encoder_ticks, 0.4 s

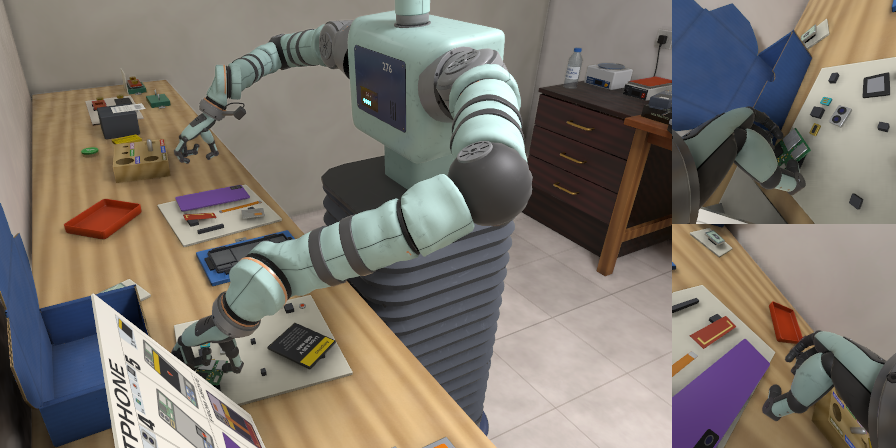R joints 7 79 -15 134 66 -77 76, 389 -329 100, -1 0 -100, 100 0 -1, 25, tips 13 13 91, 14 64 92, 5 37 62. L joints 65 71 -84 92 86 -30 19, 536 292 31, 0 1 -100, -86 51 0, 22, tips 13 -15 91, 14 -62 91, 5 -37 55. Torso joints 289. Base. Camera 625 878 585, -39 -78 -49, -89 45 -1
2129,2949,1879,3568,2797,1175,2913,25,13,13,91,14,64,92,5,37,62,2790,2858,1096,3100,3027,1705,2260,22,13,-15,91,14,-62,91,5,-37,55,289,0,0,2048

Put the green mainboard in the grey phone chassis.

2130,2948,1878,3568,2797,1174,2913,25,13,13,91,13,65,92,6,37,62,2785,2799,1146,3268,2731,1493,2780,7,13,-17,90,15,-58,90,5,-37,54,289,0,0,2048
